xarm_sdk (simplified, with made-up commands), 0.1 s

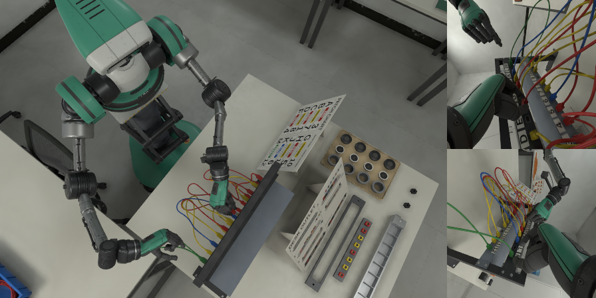R 679 -299 319, 78 20 -59, -25 97 0, 16, tips 15 25 124, 15 68 126, 7 44 74, -10 40 66, -21 39 60. L 706 -76 284, 74 12 -66, -17 98 -1, 3, tips 15 -33 124, 16 -57 126, 7 -45 62, -10 -43 56, -22 -42 51. Base. Camera 802 -205 1310, -26 25 -93, 70 71 0
right.set_servo_cartesian([679.0, -299.2, 318.7, 179.9, 53.6, -165.9])
right.set_gripper_position(140)
right.move_thumb(15.1, 24.9, 124.3)
right.move_index(15.0, 67.7, 125.8)
right.move_middle(6.5, 43.7, 73.9)
right.move_ring(-9.8, 40.2, 66.3)
right.move_little(-21.4, 39.0, 59.6)
left.set_servo_cartesian([705.8, -76.1, 284.4, -178.8, 48.4, -169.1])
left.set_gripper_position(26)
left.move_thumb(15.3, -33.1, 124.4)
left.move_index(15.8, -57.5, 125.7)
left.move_middle(6.8, -44.7, 62.3)
left.move_ring(-10.1, -42.8, 55.6)
left.move_little(-21.9, -42.2, 50.7)
base.move(0.0, 0.0, 0.0)

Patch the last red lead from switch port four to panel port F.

right.set_servo_cartesian([679.0, -299.3, 318.7, 179.9, 53.6, -165.9])
right.set_gripper_position(141)
right.move_thumb(14.9, 24.6, 124.3)
right.move_index(14.8, 67.7, 125.9)
right.move_middle(6.5, 43.6, 73.4)
right.move_ring(-9.9, 39.5, 66.4)
right.move_little(-20.3, 39.7, 60.0)
left.set_servo_cartesian([710.3, -75.5, 284.9, -178.7, 48.4, -169.0])
left.set_gripper_position(0)
left.move_thumb(16.5, -42.1, 122.0)
left.move_index(16.9, -48.4, 122.7)
left.move_middle(6.7, -44.7, 62.2)
left.move_ring(-10.4, -43.2, 56.1)
left.move_little(-21.6, -42.2, 50.8)
base.move(0.2, 0.0, 0.0)
